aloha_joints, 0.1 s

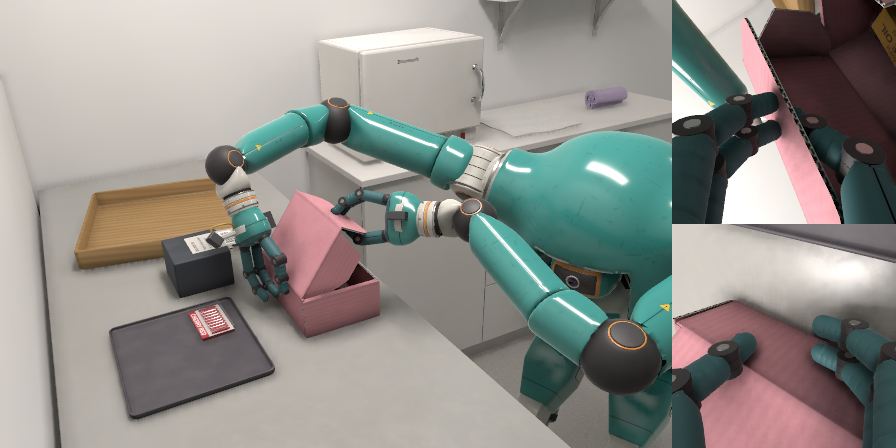R joints -16 113 46 85 -40 78 -79, 491 -402 51, 9 53 -85, -12 -84 -53, 40, tips 0 -29 146, 12 28 146, -12 28 147. L joints 113 14 -64 109 -164 49 -148, 372 -342 160, 29 -95 -12, 46 24 -85, 0, tips 0 6 146, 12 -11 146, -12 -8 147. Torso joints 293. Base. Camera 1096 326 598, -66 -63 -42, -67 74 -5
[1.971, 0.237, -1.110, 1.907, -2.859, 0.853, -2.589, 0.00, 0.000, 0.006, 0.146, 0.012, -0.011, 0.146, -0.012, -0.008, 0.147, -0.271, 1.966, 0.796, 1.476, -0.703, 1.367, -1.374, 0.32, 0.000, -0.029, 0.146, 0.012, 0.028, 0.146, -0.012, 0.028, 0.147, 0.293, 0.000, 0.000, 0.000]

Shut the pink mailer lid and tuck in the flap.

[1.985, 0.239, -1.097, 1.898, -2.795, 0.870, -2.576, 0.00, 0.000, 0.002, 0.144, 0.012, -0.007, 0.145, -0.012, -0.005, 0.146, -0.270, 1.965, 0.796, 1.480, -0.704, 1.369, -1.377, 0.33, 0.000, -0.031, 0.146, 0.012, 0.028, 0.146, -0.012, 0.029, 0.147, 0.293, 0.000, 0.000, 0.000]
